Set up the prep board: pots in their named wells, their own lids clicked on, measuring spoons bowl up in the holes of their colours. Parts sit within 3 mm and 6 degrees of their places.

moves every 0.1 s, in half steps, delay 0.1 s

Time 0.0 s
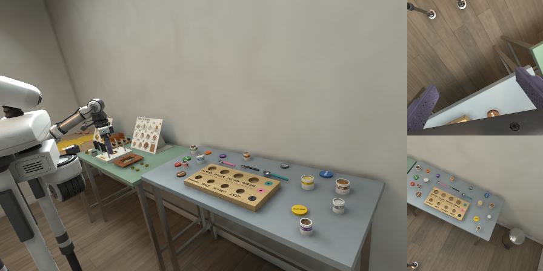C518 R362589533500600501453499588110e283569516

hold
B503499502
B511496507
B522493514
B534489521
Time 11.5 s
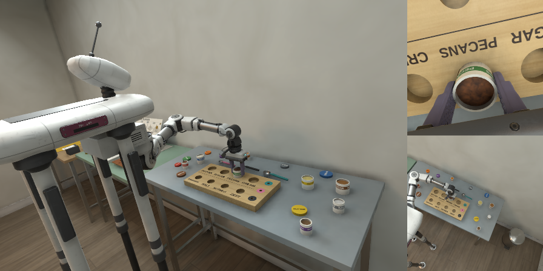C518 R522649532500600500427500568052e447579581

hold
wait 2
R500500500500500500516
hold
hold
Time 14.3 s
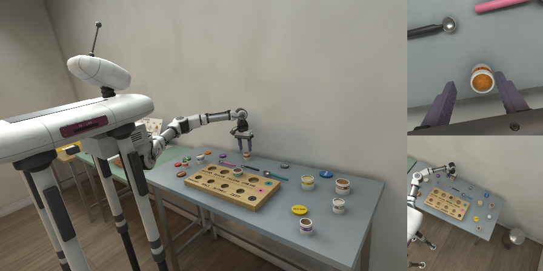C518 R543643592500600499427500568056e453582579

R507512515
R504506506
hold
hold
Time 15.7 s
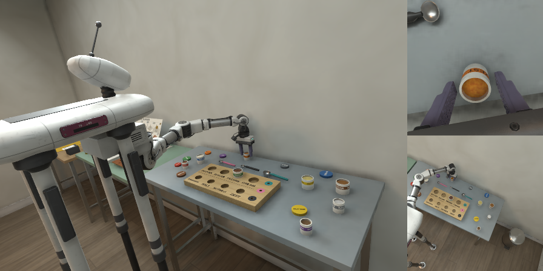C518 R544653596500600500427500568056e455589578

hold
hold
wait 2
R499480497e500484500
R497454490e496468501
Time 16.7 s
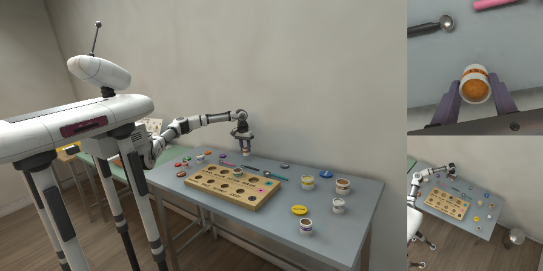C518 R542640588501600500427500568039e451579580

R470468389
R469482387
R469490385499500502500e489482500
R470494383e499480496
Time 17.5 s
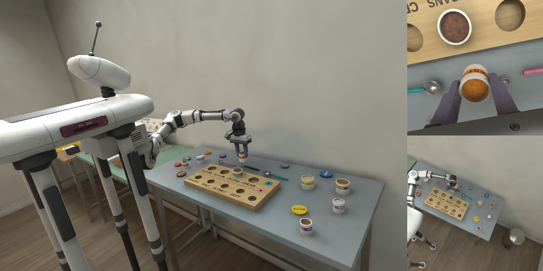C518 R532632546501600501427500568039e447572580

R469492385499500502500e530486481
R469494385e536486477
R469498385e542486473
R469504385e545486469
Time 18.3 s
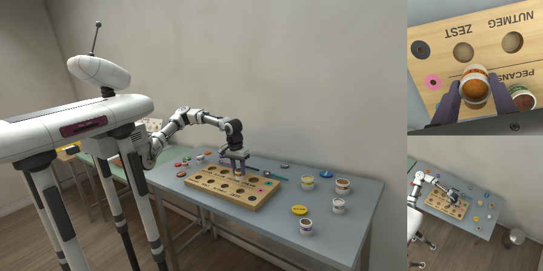C518 R521634500500600500427500568039e463568570

R495540483
R498526495
R500512500
hold
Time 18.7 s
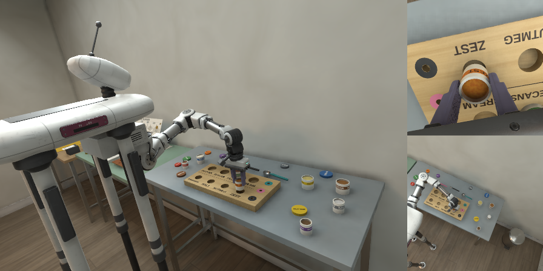C518 R519642495500600500427500568039e467572568

hold
hold
R500502500
R499506497
R499510497
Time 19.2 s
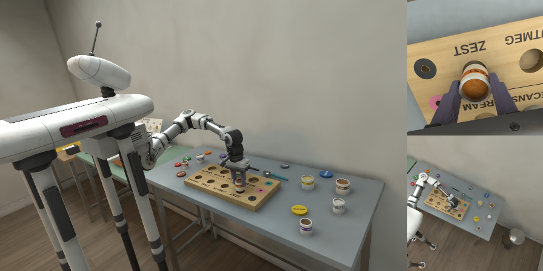C518 R519643495500600500427500568039e467572568

R499512497e503500497
R500512500e503502497
R500512500e503502497
R500512500
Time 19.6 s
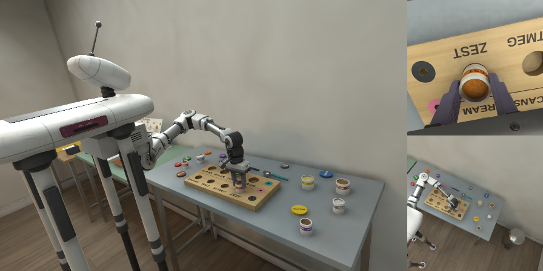C518 R519645494500600500427500568039e468573568

R500512500
R500512500
R500512500
R500512500
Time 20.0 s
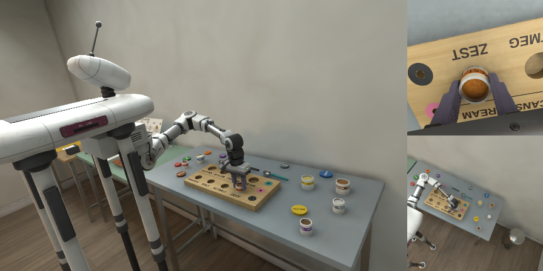C518 R519648494500600500427500568039e468574568

R500508500
hold
hold
R500500500500500500517
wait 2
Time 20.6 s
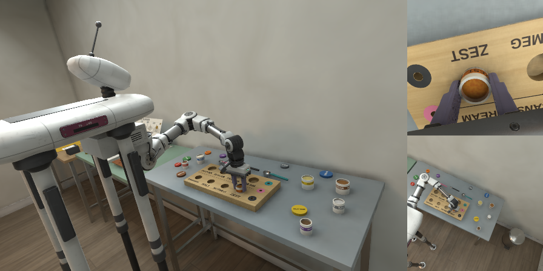C518 R519649494500600500427500568039e468575568

hold
hold
hold
R501478498
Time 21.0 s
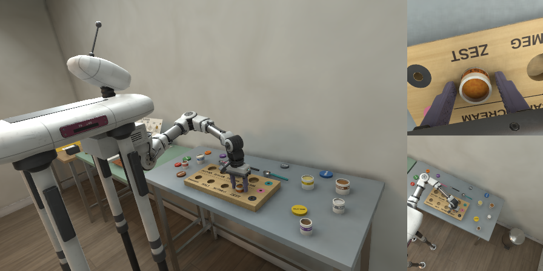C518 R519649494500600500427500568056e468575568

R505454491
R518432473e518468474
R533428450e538466454
R552442427e558474434
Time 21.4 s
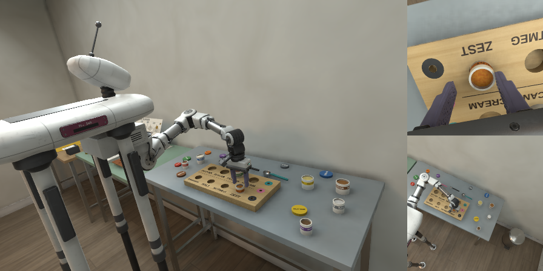C518 R523638489501600500427500568056e472570564

R562468412e572492419
R566494405e575504410
R567508403e570510406
R569514404e565516402
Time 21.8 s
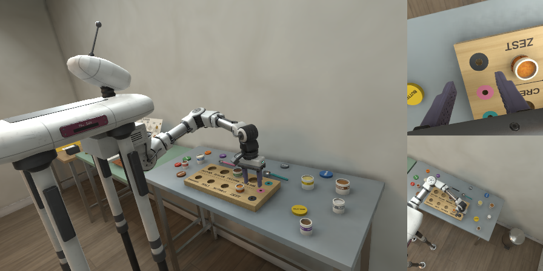C518 R534634474500600500427500568056e483569551

R569514402e557518400
R569516402e553524394
R567516403e546526391
R569518404e537524386
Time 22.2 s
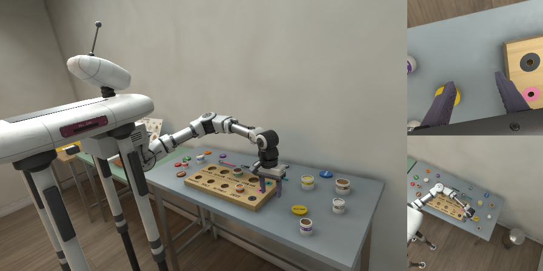C518 R550637452500600500427499568056e497574525

R569518404498500499500e531528379
R568520405e521532376
R562520412e513532375
R551522429e502528394
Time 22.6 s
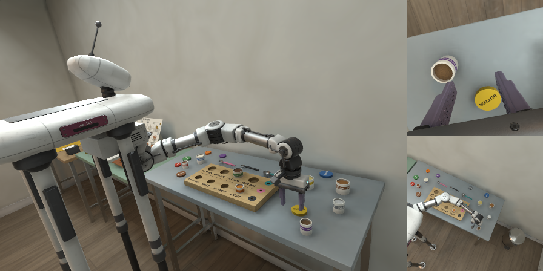C518 R562641436499600500427499568056e502578506

R537520450e498522418
R525518471
R514514486
hold
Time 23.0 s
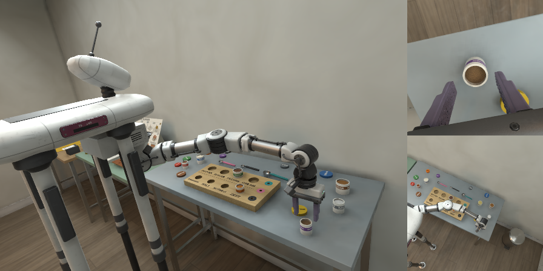C518 R568644426499600500427499568056e502584487

hold
R502500501
hold
hold
R495516502
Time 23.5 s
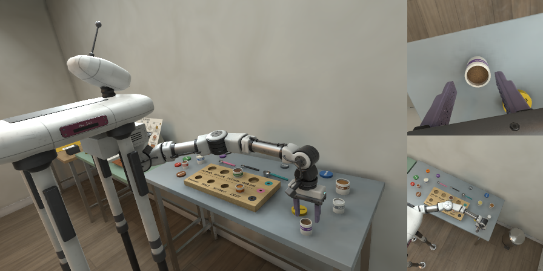C518 R569645426500600500427500568056e502584487

R492532504
R494540504
R497536501
R500526500
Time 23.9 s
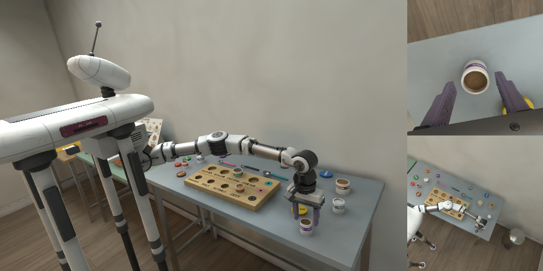C518 R568650426500600500427500568056e503586489

R500516500500500500472
R500510500
R500506500
hold
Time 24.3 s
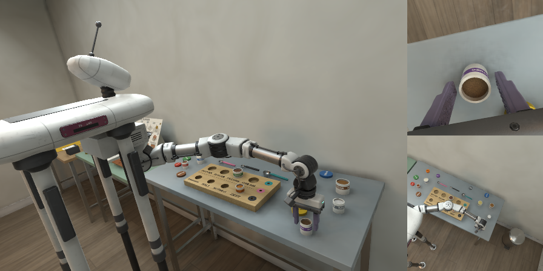C518 R568654426500600500427500568056e503588489

hold
hold
hold
hold
R489486513
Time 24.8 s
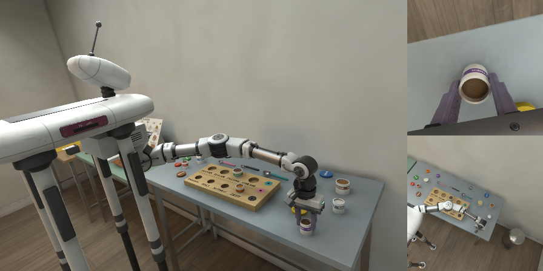C518 R568654426500600500427500568039e503588489

R477474530e504474554
R460464558e500458596
R445464576
R433466591
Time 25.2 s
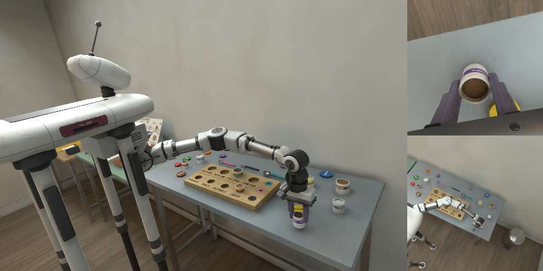C518 R560648436501600500427501568039e503582506

R430470594e477466622
R430472594e470466613
R430474594e461466609
R430474594e457472601
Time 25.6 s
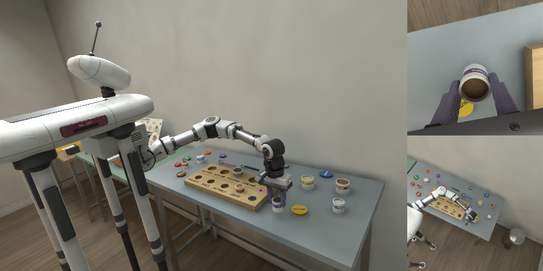C518 R546642454501600499427501568039e496575529

R430474594e450472599
R431474592e442472596
R431472592502500501500
R430472594
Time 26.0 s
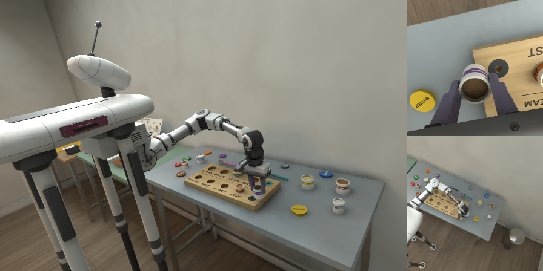C518 R534638470501600499427501568039e488571545

R432474595
R433474593e418482581
R433476593e412482574
R430480594e404486572
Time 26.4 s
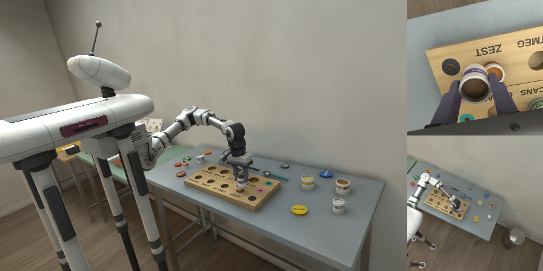C518 R520632488501600500427501568039e472567562

R430490594e399496568
R437514588e404508561
R445538576e415522552
R462552552e445528535
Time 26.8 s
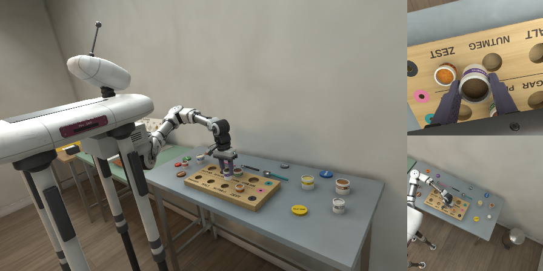C518 R506633506501600500427501568039e452566576

R479554529e474526518
R492542510
R499526504
R500512500
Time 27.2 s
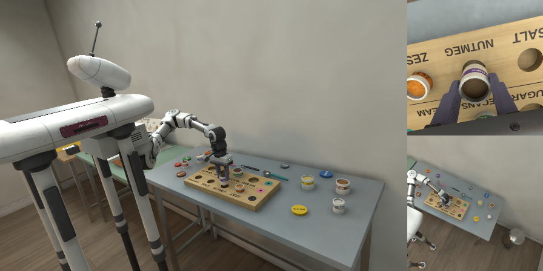C518 R502642512500600500427500568039e445571580

hold
R500500500
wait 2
R501502498
R501506498
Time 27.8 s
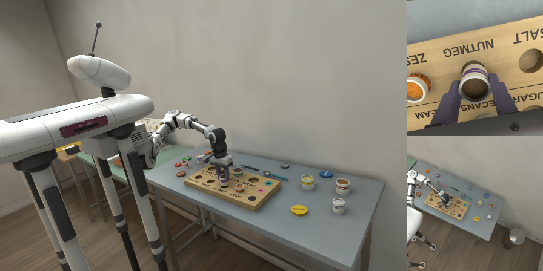C518 R502643512500600500427500568039e445572581

R501510496
R499512497
R498512499
R500512500
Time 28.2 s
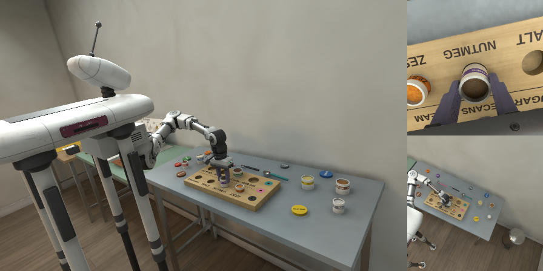C518 R502645511500600500427500568039e446573580

R500512500
R500512500
R500512500
R500512500
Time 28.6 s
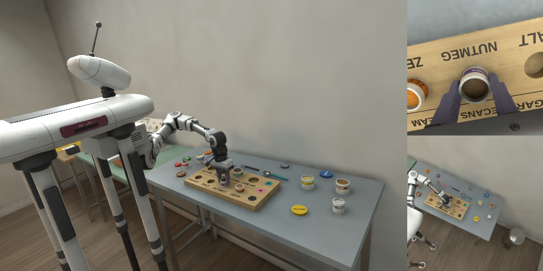C518 R502648511500600500427500568039e446574581

R500510500
hold
hold
R500500500
hold
hold
R500500500500500500517
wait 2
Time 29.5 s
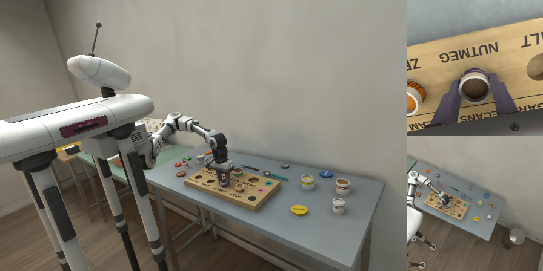C518 R502650511500600500427500568039e446575581

hold
hold
hold
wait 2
R503480499
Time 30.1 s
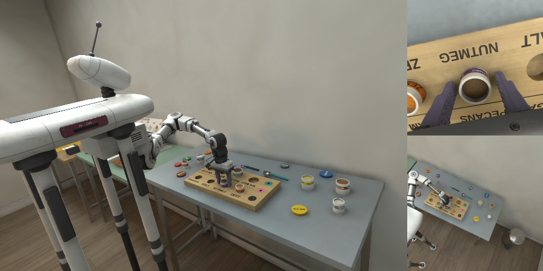C518 R502650511500600500427500568056e446575581

R509456499e500474494
R530432494e511462487
R553426489
R581442480
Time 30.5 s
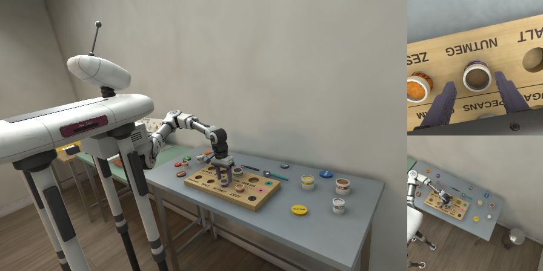C518 R505642511500600500427500568056e447571580

R600468476
R609494474
R611510476e580512448
R606520477e574516448
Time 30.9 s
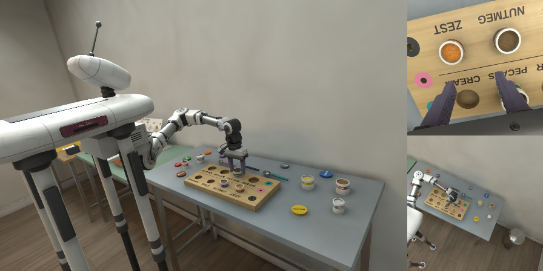C518 R523634507500600500427500568056e461570572

R599522478e568518448
R579522482e551520459
R558520487e537518469
R534518495e522510480
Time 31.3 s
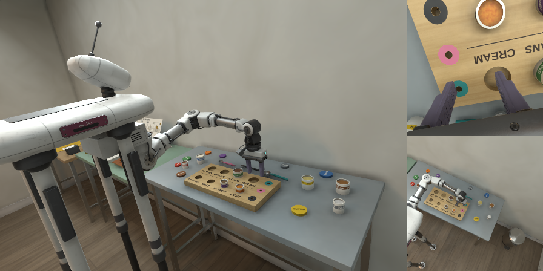C518 R544638502499600500427499568056e476574560

R518514498e509508493
hold
hold
R500500500
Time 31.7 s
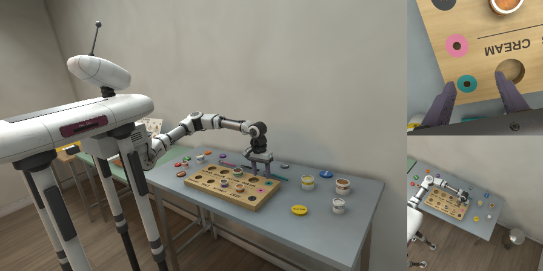C518 R547641502500600500427500568056e478575559

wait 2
B500499500
B500496500
B500491500
B500485500
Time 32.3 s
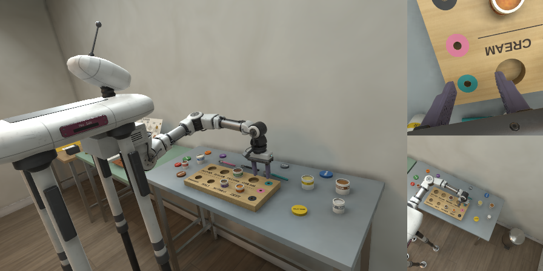C518 R547641502500600500427500568056e478575559

B500479500
B501474500
B501470500
B501467500
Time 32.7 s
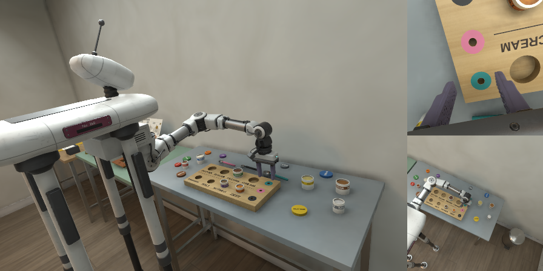C518 R553641497500600500427500568056e484575554

B501463500
B502460500
B502457500
B502456500
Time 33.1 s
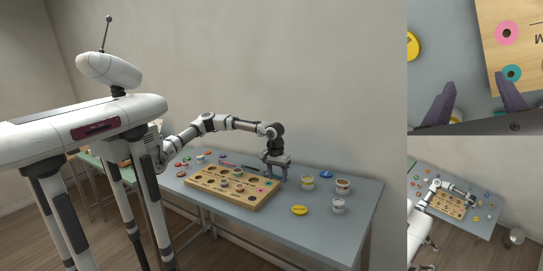C518 R566641486500600500427500568056e498575542

B501454500
B501454500
B501453500
B502454500
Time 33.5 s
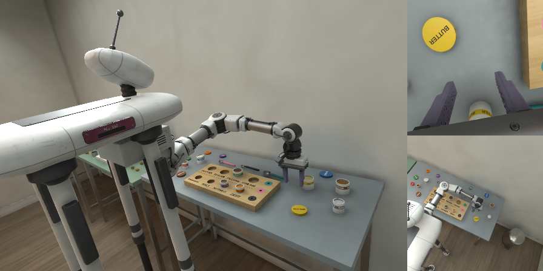C518 R578641475500600500427500568056e508575532

B502455500
B502457500
B501460500
B501463500
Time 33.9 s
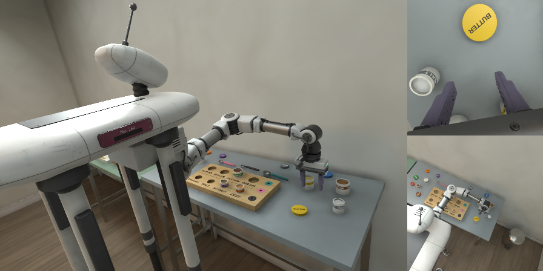C518 R591641463500600500427500568056e522575520

B501467500
B501470500
B501474500
B501479500
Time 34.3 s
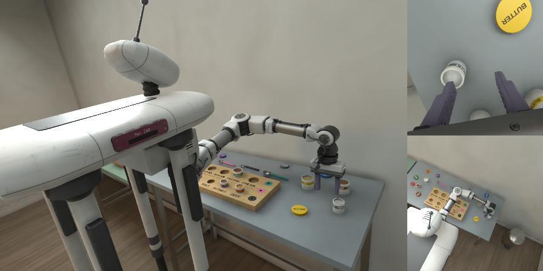C518 R602641454500600500427500568056e532575511

B501485500
B500490500
hold
hold
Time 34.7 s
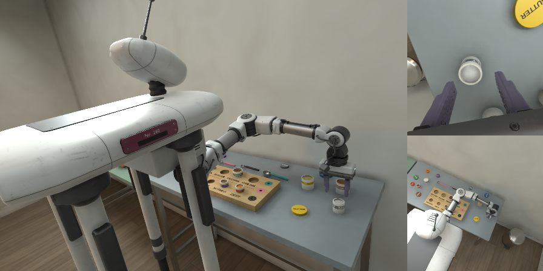C518 R607641449500600500427500568056e538575507

hold
hold
hold
hold
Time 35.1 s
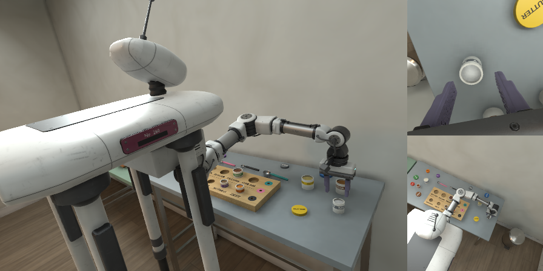C518 R607641449500600500427500568056e538575507

hold
R503522497
R508544495
R508558495
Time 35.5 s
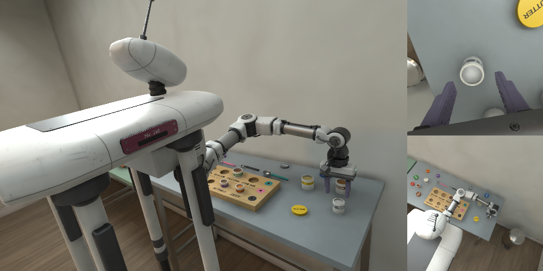C518 R607643449500600500427500568056e538576506

R505552498
R500540500
R500524500500500500472e503508499
R500512500e501496498
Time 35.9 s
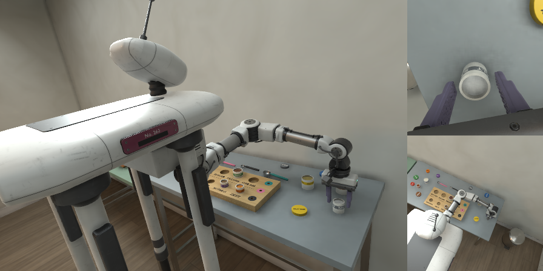C518 R608653448500600500427500568056e540582506

Re501494498
hold
hold
hold
